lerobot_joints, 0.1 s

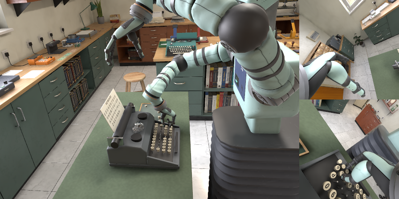R joints 67 34 -75 91 133 -116 -84, 382 -100 84, 17 3 -98, -97 -18 -18, 9, tips 13 24 104, 13 55 105, 6 37 62. L joints 138 72 -99 97 134 -115 115, 469 240 545, 0 0 -100, -87 -50 0, 81, tips 13 10 103, 18 -89 104, 3 -90 105. Torso joints 321. Base. Camera 306 888 746, 14 -88 -46, -99 -12 -7
{"right_j1.pos": 67.4, "right_j2.pos": 34.5, "right_j3.pos": -75.1, "right_j4.pos": 90.5, "right_j5.pos": 133.1, "right_j6.pos": -116.1, "right_j7.pos": -83.6, "right_grip.pos": 12, "right_thumb_x.pos": 12.6, "right_thumb_y.pos": 23.8, "right_thumb_z.pos": 104.2, "right_index_x.pos": 12.9, "right_index_y.pos": 54.6, "right_index_z.pos": 105.1, "right_middle_x.pos": 5.5, "right_middle_y.pos": 36.9, "right_middle_z.pos": 62.5, "left_j1.pos": 138.0, "left_j2.pos": 71.9, "left_j3.pos": -98.9, "left_j4.pos": 97.4, "left_j5.pos": 133.6, "left_j6.pos": -114.8, "left_j7.pos": 115.1, "left_grip.pos": 100, "left_thumb_x.pos": 12.7, "left_thumb_y.pos": 10.3, "left_thumb_z.pos": 103.3, "left_index_x.pos": 17.8, "left_index_y.pos": -89.0, "left_index_z.pos": 104.3, "left_middle_x.pos": 3.4, "left_middle_y.pos": -89.5, "left_middle_z.pos": 105.3, "t1.pos": 321.1, "forward.pos": 0.0, "left.pos": 0.0, "turn_left.pos": 0.0}

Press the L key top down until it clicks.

{"right_j1.pos": 68.6, "right_j2.pos": 33.3, "right_j3.pos": -76.8, "right_j4.pos": 88.2, "right_j5.pos": 138.5, "right_j6.pos": -118.0, "right_j7.pos": -83.2, "right_grip.pos": 11, "right_thumb_x.pos": 12.6, "right_thumb_y.pos": 23.8, "right_thumb_z.pos": 104.1, "right_index_x.pos": 12.8, "right_index_y.pos": 54.5, "right_index_z.pos": 105.0, "right_middle_x.pos": 5.5, "right_middle_y.pos": 36.9, "right_middle_z.pos": 62.7, "left_j1.pos": 138.0, "left_j2.pos": 71.9, "left_j3.pos": -98.9, "left_j4.pos": 97.4, "left_j5.pos": 133.6, "left_j6.pos": -114.8, "left_j7.pos": 115.1, "left_grip.pos": 100, "left_thumb_x.pos": 12.7, "left_thumb_y.pos": 10.3, "left_thumb_z.pos": 103.3, "left_index_x.pos": 17.8, "left_index_y.pos": -89.0, "left_index_z.pos": 104.3, "left_middle_x.pos": 3.4, "left_middle_y.pos": -89.5, "left_middle_z.pos": 105.3, "t1.pos": 321.1, "forward.pos": 0.1, "left.pos": 0.1, "turn_left.pos": 0.0}
